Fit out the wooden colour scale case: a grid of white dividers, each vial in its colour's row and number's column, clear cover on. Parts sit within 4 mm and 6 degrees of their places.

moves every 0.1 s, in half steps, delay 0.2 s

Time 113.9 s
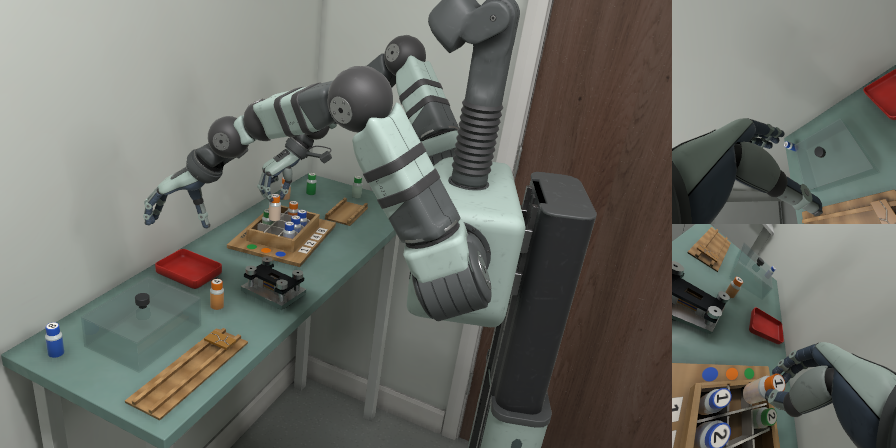C527 R471673625497600498409497458016t512525604i521554605m505554605r491535547e541580616 L434642522500600500599500486081t513510603i518411604m503411605r489410602e511567476

R504514498502504501500
R505532496500506503500
R505546496
R502554497
R501552498t503517494r500501499
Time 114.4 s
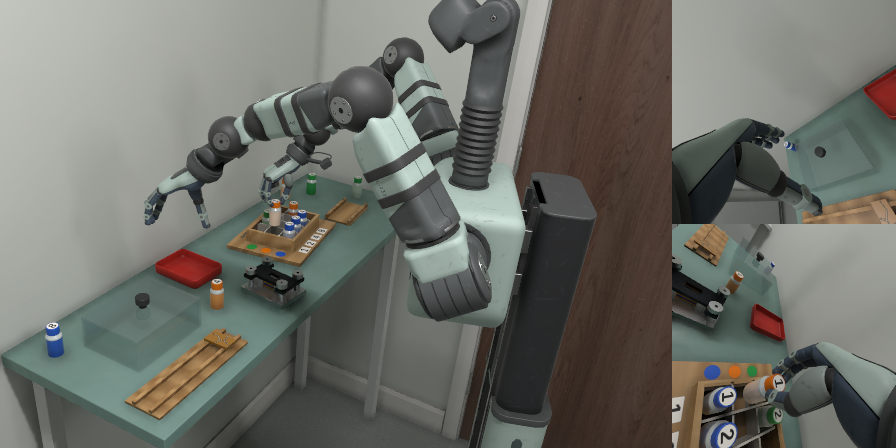C527 R471680625496600498408496460016t512525604i521554605m505554605r491535547e539583618 L434642522500600500599500486081t513510603i518411604m503411605r489410602e511567477

R501544498
R502530497
R502518497
Ri497489496
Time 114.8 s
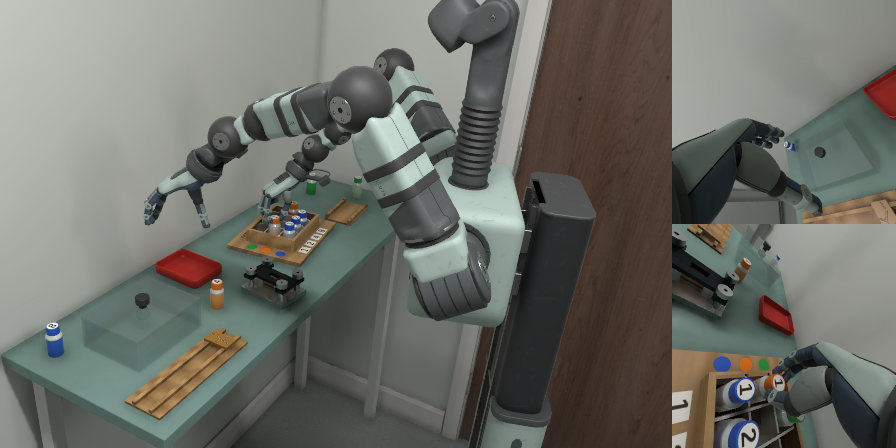C527 R471689625496600498408496460016t513525604i521554605m505554605r491536546e536588621 L434642523500600500599500486081t513510603i518411604m503411605r489410602e511567477

hold
R503502500
hold
Rt501513496i499492497m500495498
Rt500505499i500497499m500498499
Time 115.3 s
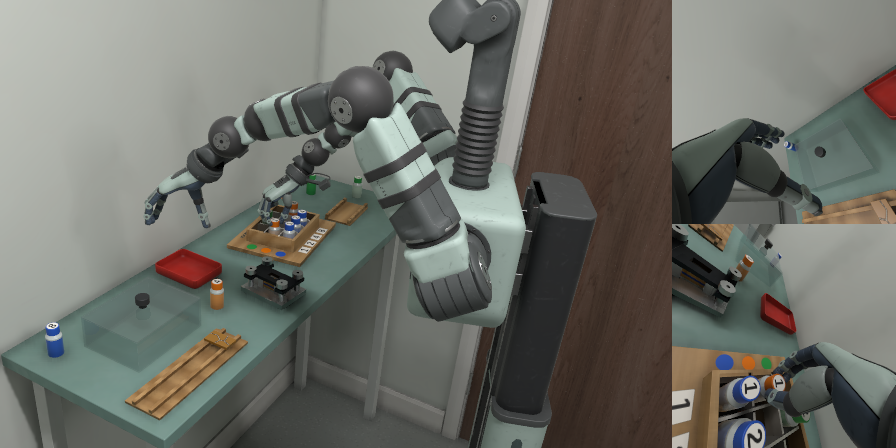C527 R471691625496600498408495460017t513525604i519555605m505554604r491536546e535590621 L434642522500600500599500486081t513510603i518411604m503411605r489410602e511567477

Rt500499500i500501500m500501500
hold
R502502497t500499500i500501500m500501500
R502502497i500501500m500501500
R502496497t500497500i500503500m500503500
R502476497t500493500i500507500m500508500r500499503e510490500
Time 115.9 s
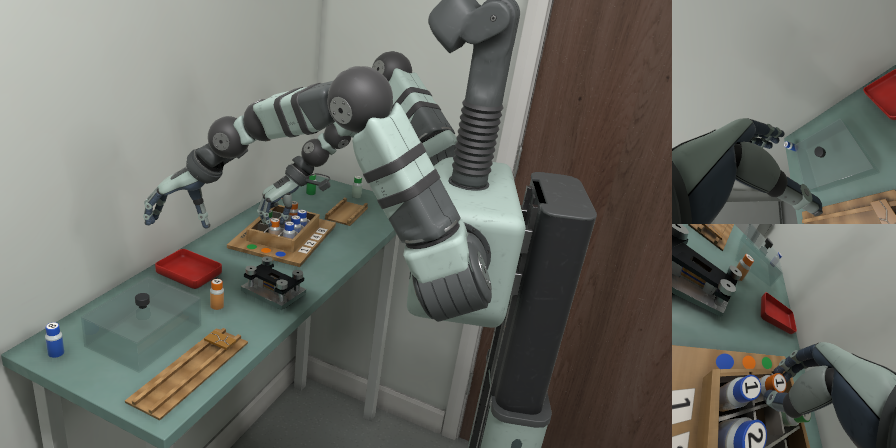C527 R471691625496600498408496460021t513523604i519556605m505556604r491536546e535590621 L434642522500600500599500486081t513510603i518411604m503411605r489410602e511567477

R499458487t500489500i500509500m500510500r500498505
R488460455500498500500t500489500i500510500m500511500r501498506
R474470418500494500500r501499505
R466482398500492500500r500499504
